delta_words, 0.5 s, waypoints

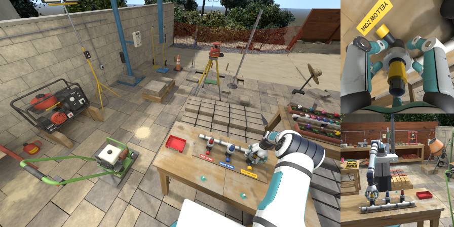R 632 899 464, 0 100 0, 44 0 90, 72, tips 0 -44 147, 42 -14 147, 26 36 146, -26 36 147, -42 -14 147. Base. Camera 982, 0 69 72, 100 0 0

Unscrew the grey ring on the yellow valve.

R up 1 cw 61 close 1t500500500i500500500m500500500r500500500l500500500 B500500500
